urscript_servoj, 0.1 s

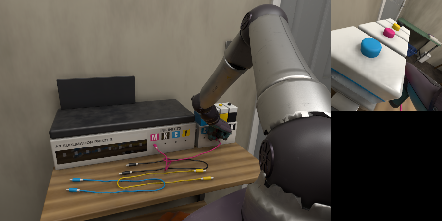R joints 36 63 20 79 99 -47 -45, 587 -331 839, 19 -2 -98, -12 -99 0, 0, tips 16 36 105, 19 56 108, 7 45 63, -10 42 56, -22 41 51. Torso joints 725. Base. Camera -62 277 1296, 82 -45 -35, -48 -88 2
servoj([0.6318, 1.1012, 0.3453, 1.3797, 1.7193, -0.8246, -0.7934])
rq_move(255)
set_thumb([0.016, 0.036, 0.105])
set_index([0.019, 0.056, 0.108])
set_middle([0.007, 0.045, 0.063])
set_ring([-0.010, 0.042, 0.056])
set_little([-0.022, 0.041, 0.051])
set_torso([0.725])
set_base([0.000, 0.000, 0.0000])

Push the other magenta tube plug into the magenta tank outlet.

servoj([0.6171, 1.1224, 0.3560, 1.3294, 1.7464, -0.8538, -0.8026])
set_thumb([0.020, 0.050, 0.097])
set_index([0.022, 0.041, 0.098])
set_little([-0.021, 0.041, 0.051])
set_base([0.000, 0.000, 0.0002])
